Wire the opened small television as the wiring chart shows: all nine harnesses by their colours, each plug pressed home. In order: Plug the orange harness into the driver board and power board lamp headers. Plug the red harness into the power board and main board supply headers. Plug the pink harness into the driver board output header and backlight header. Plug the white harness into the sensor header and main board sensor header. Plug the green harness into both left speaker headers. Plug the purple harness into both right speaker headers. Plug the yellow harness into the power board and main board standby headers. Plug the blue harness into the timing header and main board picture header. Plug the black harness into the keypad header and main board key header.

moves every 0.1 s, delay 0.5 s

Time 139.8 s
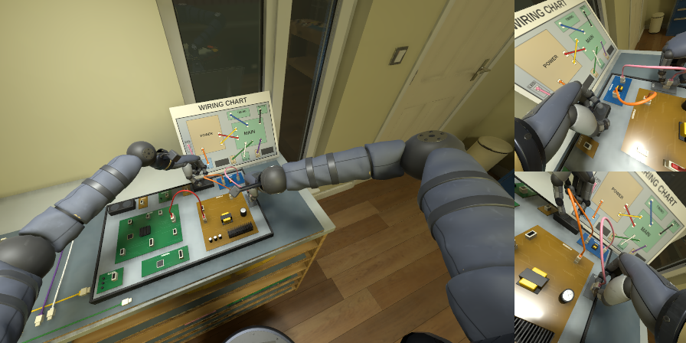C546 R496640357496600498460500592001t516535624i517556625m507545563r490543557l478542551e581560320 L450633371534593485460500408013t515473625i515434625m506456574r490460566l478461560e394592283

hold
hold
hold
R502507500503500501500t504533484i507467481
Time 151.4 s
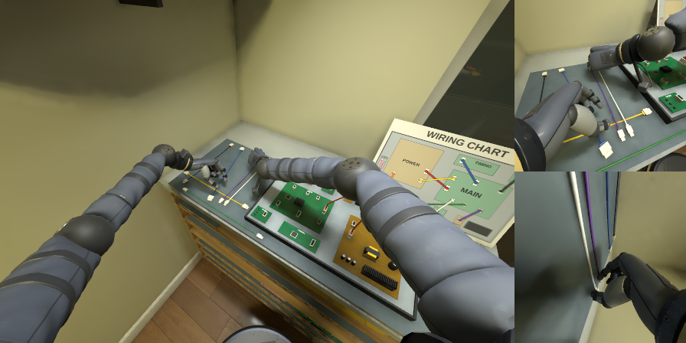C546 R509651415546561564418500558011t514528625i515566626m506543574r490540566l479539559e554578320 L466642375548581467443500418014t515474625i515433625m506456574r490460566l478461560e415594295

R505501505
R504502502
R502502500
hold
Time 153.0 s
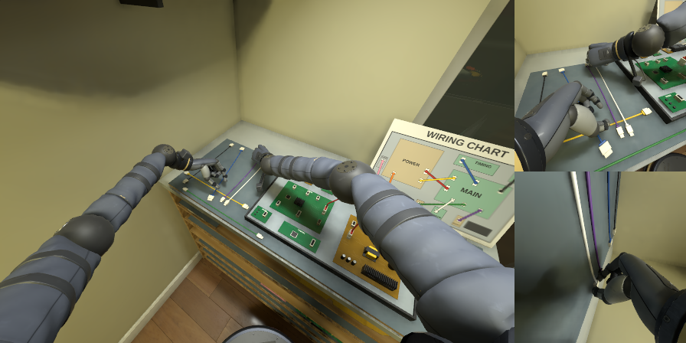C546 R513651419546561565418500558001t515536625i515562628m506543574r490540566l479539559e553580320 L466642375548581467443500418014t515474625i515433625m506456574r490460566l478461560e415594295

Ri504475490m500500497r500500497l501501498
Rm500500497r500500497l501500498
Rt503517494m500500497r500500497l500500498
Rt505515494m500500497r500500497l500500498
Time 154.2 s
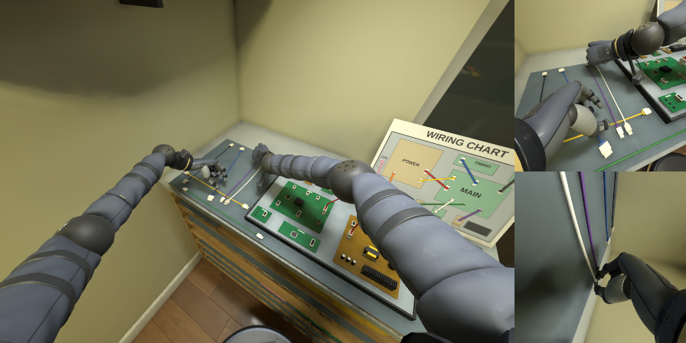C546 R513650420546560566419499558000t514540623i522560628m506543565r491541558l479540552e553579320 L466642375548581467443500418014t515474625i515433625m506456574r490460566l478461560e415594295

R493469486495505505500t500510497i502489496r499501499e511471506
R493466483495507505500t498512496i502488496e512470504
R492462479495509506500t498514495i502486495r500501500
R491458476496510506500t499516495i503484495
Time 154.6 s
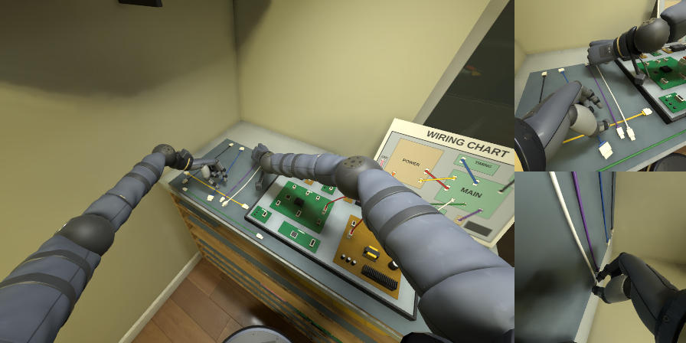C546 R511646416545565561420499560000t519537625i516559627m506545563r490542557l478541551e557574321 L466642375548581467443500418014t515474625i515433625m506456574r490460566l478461560e415594295

R492457472497512506500t499517494i503482494 L501500500
R491457469497514506500t500519493i504480492e506473500 Le501500501
R491458467498515505500t501520492i504477491e502474499
R490459466499515505500e498476499
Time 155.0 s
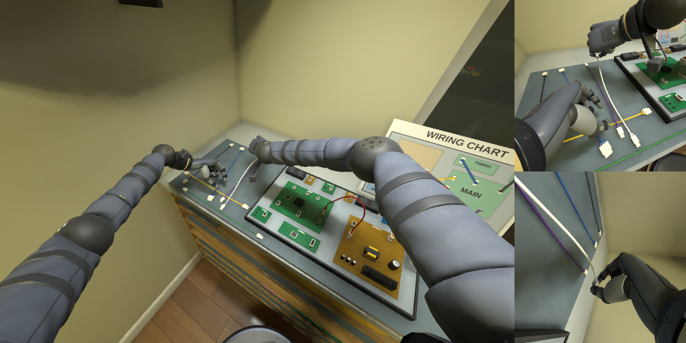C546 R509633410545572553425498567001t519536625i516559626m506545563r490542556l478542551e563562323 L466642375548581467443500418014t515474625i515433625m506456574r490460566l478461560e415594295

R490461464500515505500e495478499
R489461463501515505500t501519493e491479499
R490464464500516505500e489483499
R491466466500516506500e490483498
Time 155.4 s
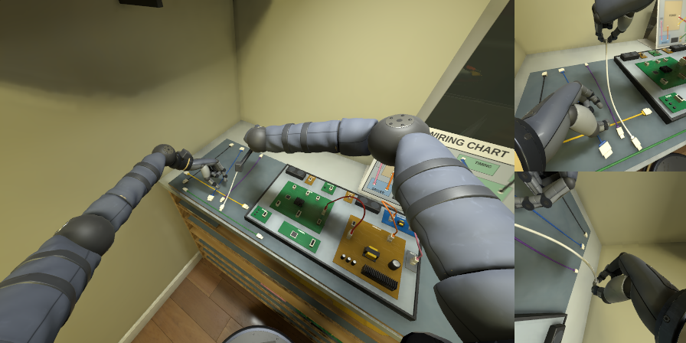C546 R505615397546578542439494579000t517537625i518559627m506545563r490543556l478542551e566550323 L466642375548581467443500418014t515474625i515433625m506456574r490460566l478461560e415594295

R492470469500515507500
R493474473500514508500
R495479476499515509500
R497482479499515510500
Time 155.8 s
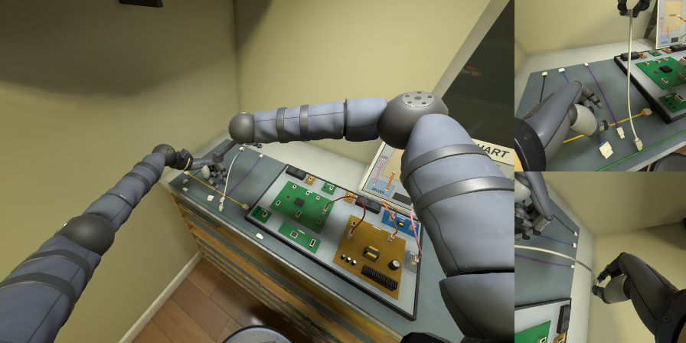C546 R501597379548582530461489591000t517537625i516559627m506545563r490543556l478542551e564542323 L466642375548581467443500418014t515474625i515433625m506456574r490460566l478461560e415594295

R498487482499515510500
R500492485499515510500e498496499
R502497488499515510500e499491498
R503499490499515510500t500514495i503483494e501484496
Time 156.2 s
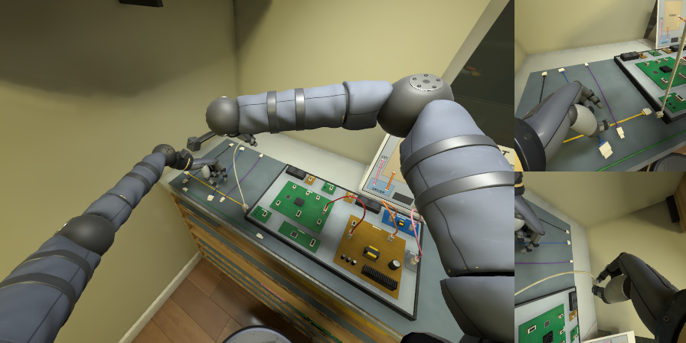C546 R498586367544587522480486597000t516537625i516559627m506545563r490543556l478542551e561537322 L466642375548581467443500418014t515474625i515433625m506456574r490460566l478461560e415594295

R505501491499515510500t500509497i502488496e502485496
R505502491499516510500t500510497e503490497
R505503492499516510500e503491497
R505503493500515510500e504489496
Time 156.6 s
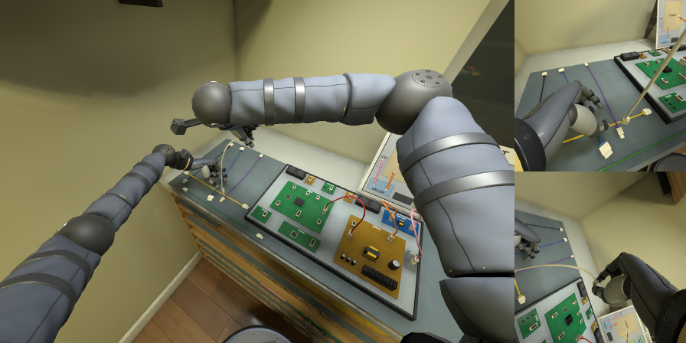C546 R497582359534593512504486599000t516537625i516559627m506545563r490543556l478542551e561534322 L466641375548581467443500418014t515474625i515433625m506456574r490460566l478461560e415594295

R505502493500513509500e505489496
R504501493499511508500e504488496
R503502494499510507500e503489496
R503502495499509506500e503494497
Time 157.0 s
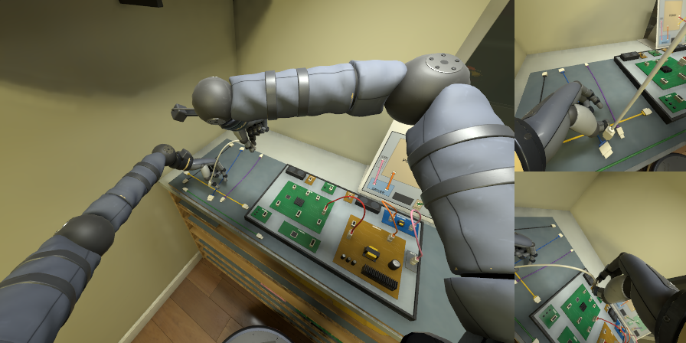C546 R498583355521598505529489595001t516536625i516559627m506545563r490543556l478542551e561529320 L466642375548581467443500418014t515474625i515433625m506456574r490460566l478461560e415594295

R503502496499507505500
R502500497500505504500 L500499500499500500500
R501500498500503502500
R501500498500502501500
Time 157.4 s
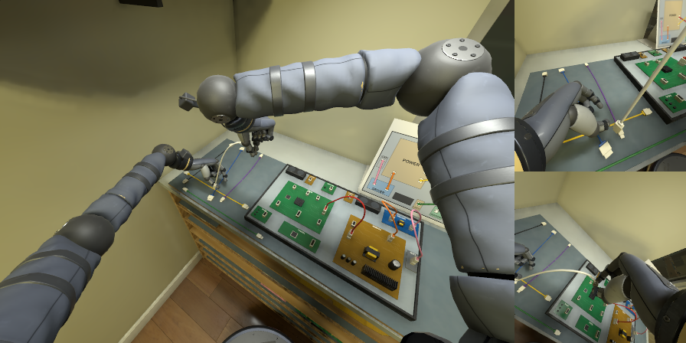C546 R500584352507600501549495587001t515535625i516558626m506545563r490543556l478542551e563524318 L466642375548581467443500418014t515474625i515433625m506456574r490460566l478461560e415594295

R500500499
hold
L501500500
hold
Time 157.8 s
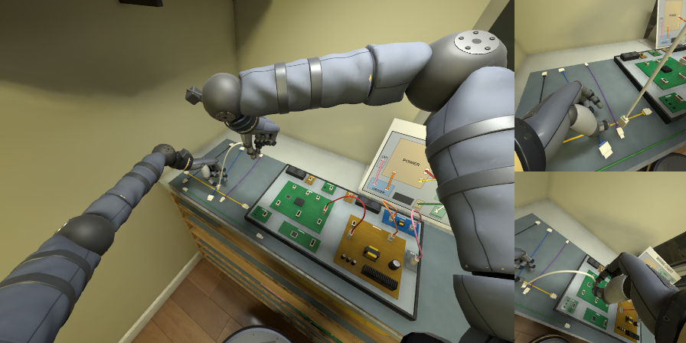C546 R500584350501600500556499583001t515535625i516558626m506545563r490543556l478542551e565524318 L466641375548581466443500418014t515474625i515433625m506456574r490460566l478461560e415594295

hold
hold
hold
hold
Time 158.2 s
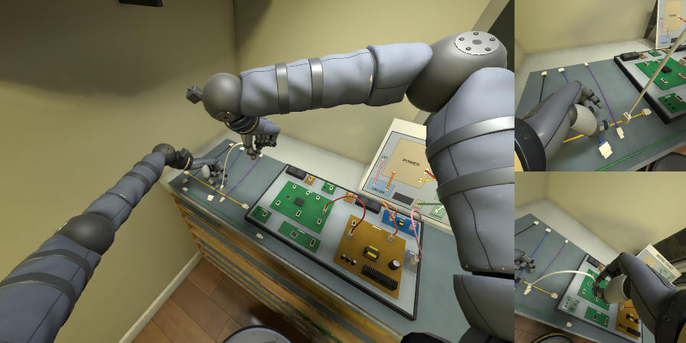C546 R501584350501600501557499582001t515535625i516558626m506545563r490543556l478542551e565524318 L466641375548581466443500418014t515474625i515433625m506456574r490460566l478461560e415594295

hold
hold
hold
hold
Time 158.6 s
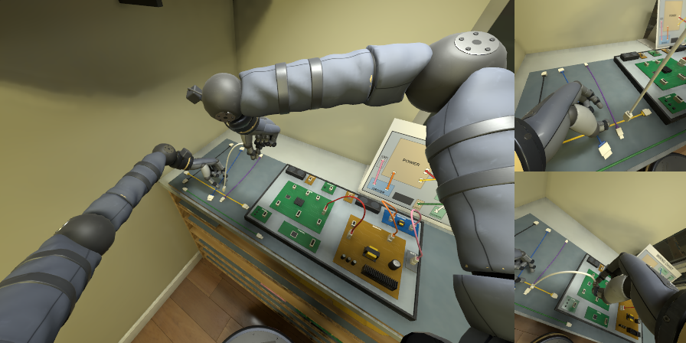C546 R501584350501600500557499582001t515535625i516558626m506545563r490543556l478542551e565524318 L466641375548581466443500418014t515474625i515433625m506456574r490460566l478461560e415594295

hold
hold
hold
hold
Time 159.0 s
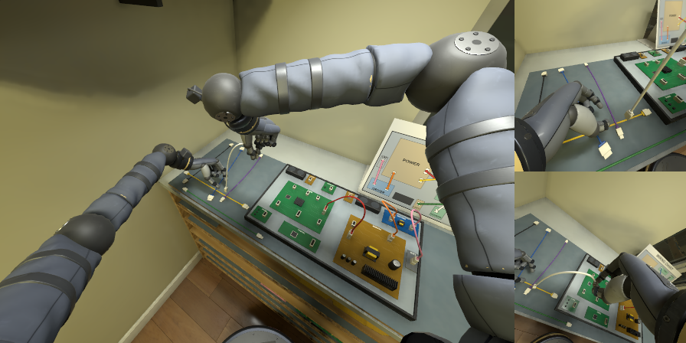C546 R501584350501600500557499582001t515535625i516558626m506545563r490543556l478542551e565524318 L466641375548581466443500418014t515474625i515433625m506456574r490460566l478461560e415594295

Rt501512496i501489497
hold
hold
hold
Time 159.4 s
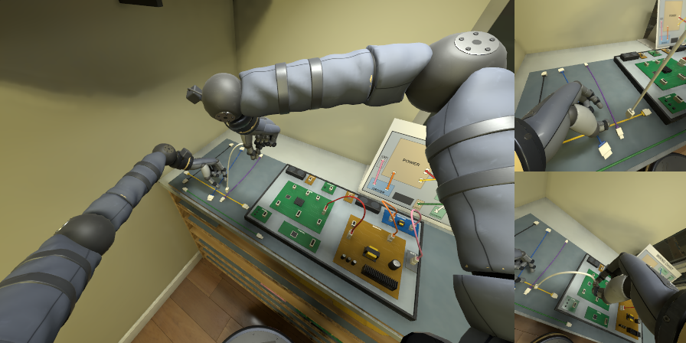C546 R501584350501600500557499582001t515535625i516558626m506545563r490543556l478542551e565524318 L466641375548581466443500418014t515474625i515433625m506456574r490460566l478461560e415594295

hold
hold
hold
hold
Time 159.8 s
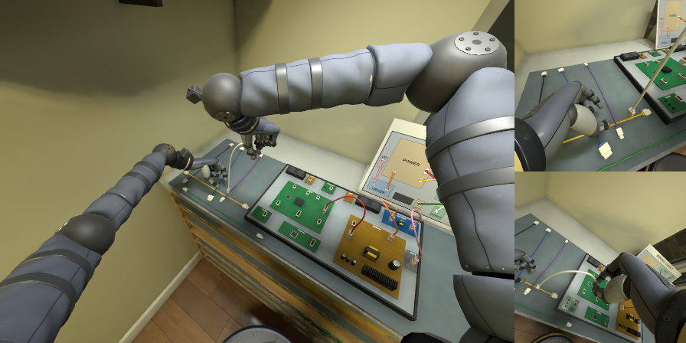C546 R501584350501600500557499582001t516536624i515559627m506545563r490543556l478542551e565524318 L466641375548581466443500418014t515474625i515433625m506456574r490460566l478461560e415594295

hold
hold
hold
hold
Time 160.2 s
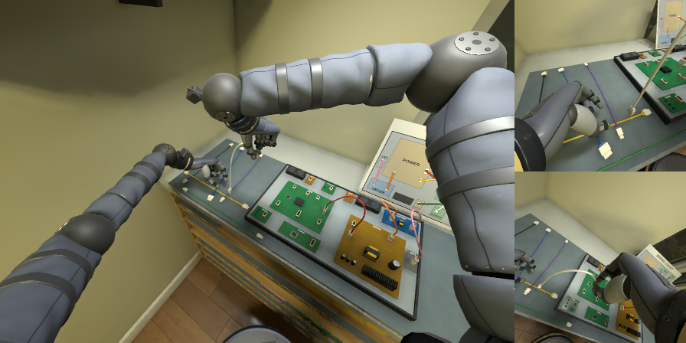C546 R501584350501600500557499582001t516537624i515560627m506545563r490543556l478542551e565524318 L466641375548581466443500418014t515474625i515433625m506456574r490460566l478461560e415594295

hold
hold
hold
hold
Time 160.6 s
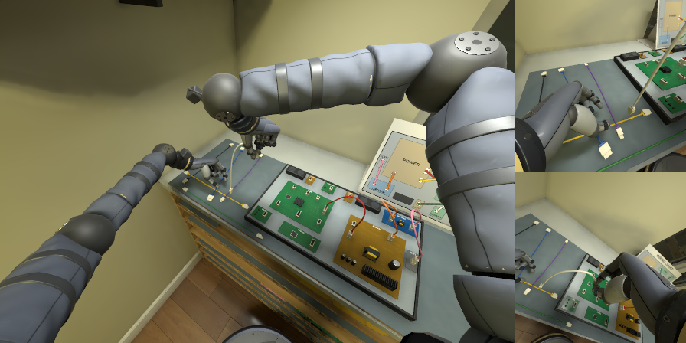C546 R501584350501600500557499582001t516537624i515560627m506545563r490543556l478542551e565524318 L466641375548581466443500418014t515474625i515433625m506456574r490460566l478461560e415594295

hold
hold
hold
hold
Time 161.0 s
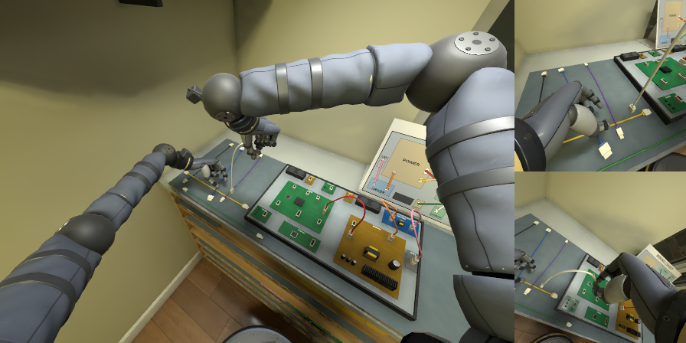C546 R501584350501600500557499582001t516537624i515560627m506545563r490543556l478542551e565524318 L466641375548581466443500418014t515474625i515433625m506456574r490460566l478461560e415594295

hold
Rt500510497i502487496
L500499499501500501500
L502497497502499503500
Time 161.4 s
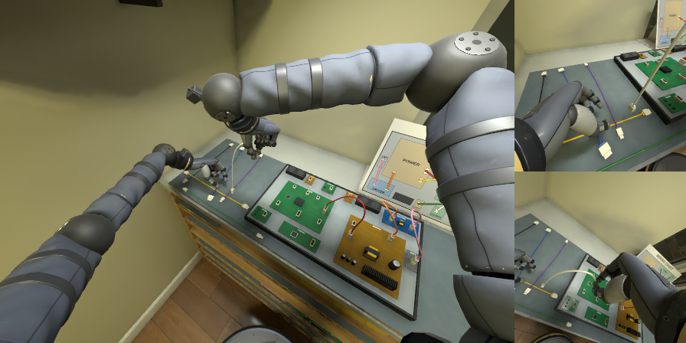C546 R501584350501600500557499582001t516537624i515560627m506545563r490543556l478542551e565524318 L466641375548581466443500418014t515474625i515433625m506456574r490460566l478461560e415594295

L505494493503497507500
L508490488505495511500
L510488485507494513500
L512488484508493514500
L511489486506494512500
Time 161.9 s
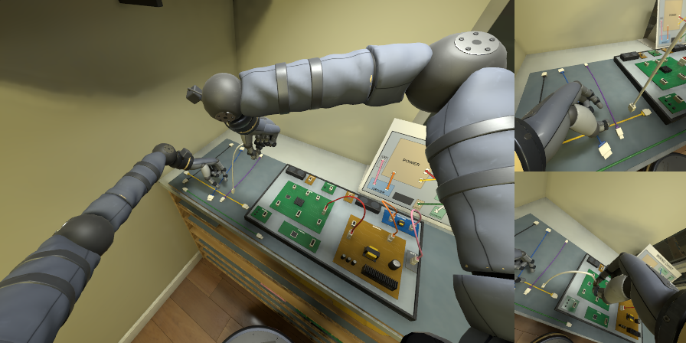C546 R501584350501600500557499582001t515536624i515559627m506545563r490543556l478542551e565524318 L467641374547582467443500418014t515474625i515433625m506456574r490460566l478461560e414594294

L508492490504496508500e490491498
L504496495502498504500
hold
hold
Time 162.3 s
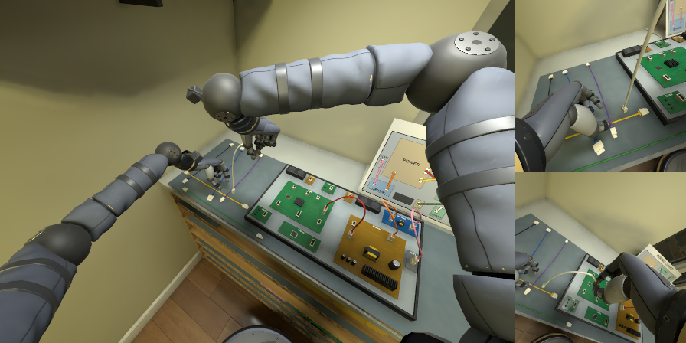C546 R501584350501600500557499582001t515536624i515559627m506545563r490543556l478542551e565524318 L471636368531593481452498412014t515474625i515433625m506456574r490460566l478461560e403593289

L500499500
hold
hold
L508505496502500499500
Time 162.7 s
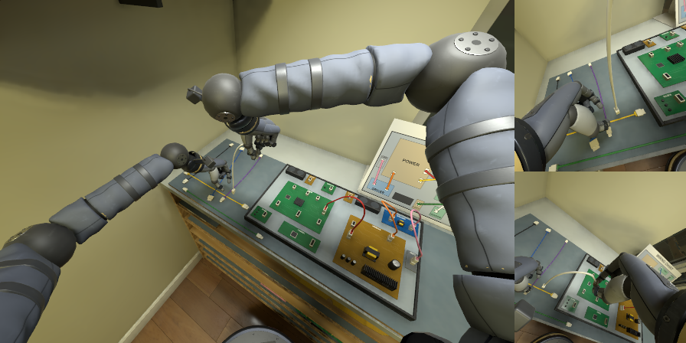C546 R501585350501600500557499582001t515536624i515559627m506545563r490543556l478542551e565524318 L472635366526595484455498411014t515474625i515433625m506456574r490460566l478461560e400591288

L515510492504501499500
L517511491
L514508493t500495500i500504500
L509505495t500494500i500505500
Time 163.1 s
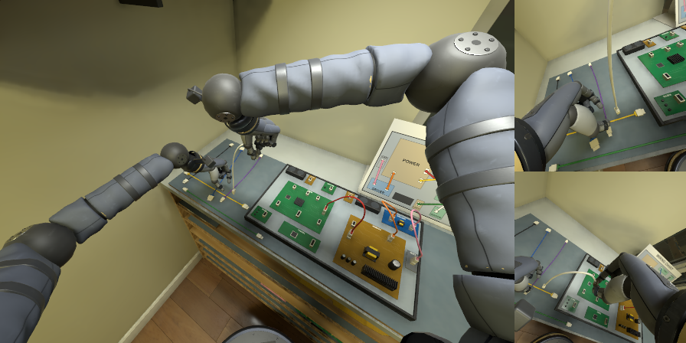C546 R501585350501600500557499582001t515536624i515559627m506545563r490543556l478542551e565524318 L472635366526595485455498411014t515474625i515433625m506456574r490460566l478461560e401591288

L504502498t500494500i500505500
Lt500495500i500505500
Lt500495500i501505500
Lt500495500i501505500
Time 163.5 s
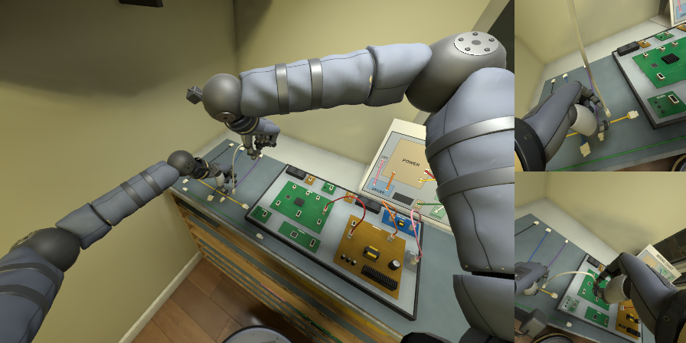C546 R501585350501600500557499582001t515536624i515559627m506545563r490543556l478542551e565524318 L479639363527595487454501411013t515473625i515433625m506456574r490460566l478461560e402594287

Lt500498499i500502499
Lt501494498i501506498m500500499r500500499l501500499
Lt501490496i501510496m500500497r500500497l501500497
Lt501488496i502511496
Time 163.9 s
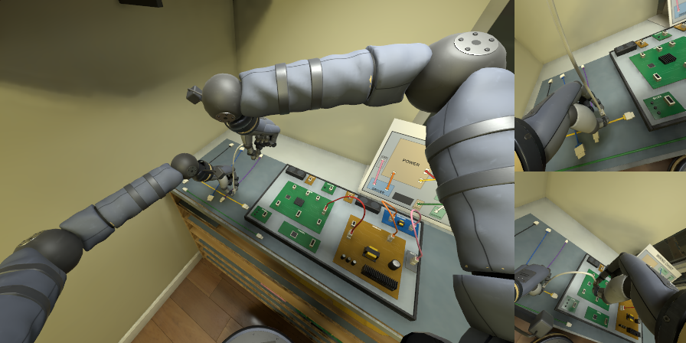C546 R501585350501600500557499582001t515536624i515559627m506545563r490543556l478542551e565524318 L480639363527595487454501411002t515466625i516440626m506456574r490460566l478461560e402595287

Li502511496m500500497r500500497l501500497
Lm500500497r500500497
Lm500500497r500500497l501499498
L500499500m500500497r500500497l500500498
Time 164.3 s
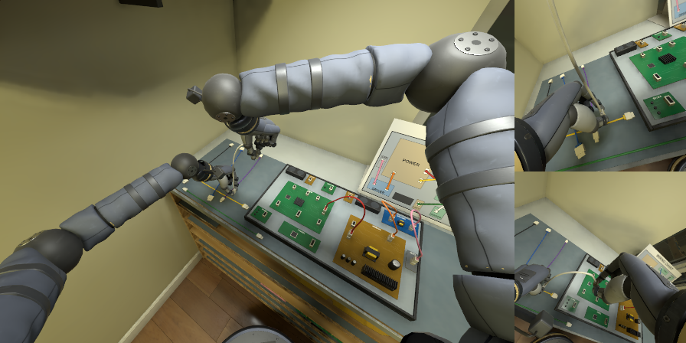C546 R501585350501600500557499582001t515536624i515559627m506545563r490543556l478542551e565524318 L480639363527595487454501411001t515465624i516441625m506456573r490460565l479461558e402595287

Rt501509497i502489496m500500501l500500501 L500495500
Ri502490497r500500501 L500489499m500500497r500499497l500500498
Rm500499502r500499501l501499501 L500482499
Rr500499501l501499501 L501478500m500500497r500499498l500499498
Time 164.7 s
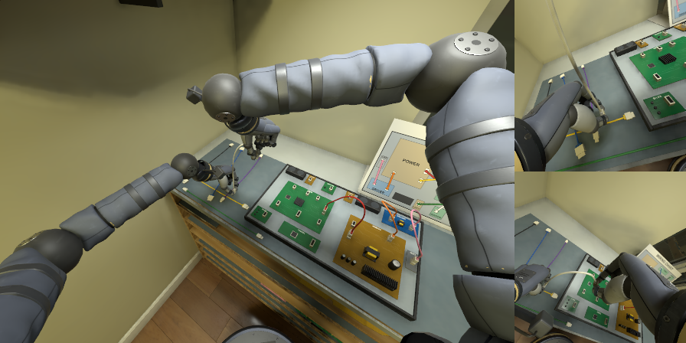C546 R501585350501600500557499582001t515536624i515559627m506545563r490543556l478542551e565524318 L480639363527595487454501411001t515464624i516441625m506456569r490460561l479461555e402595287

Rt501508498r500499501l501499501 L500481500
Ri501490497m500500501r500500501 L500486500m500499498r500499499l500499499
Rl500500501 L500493500
hold
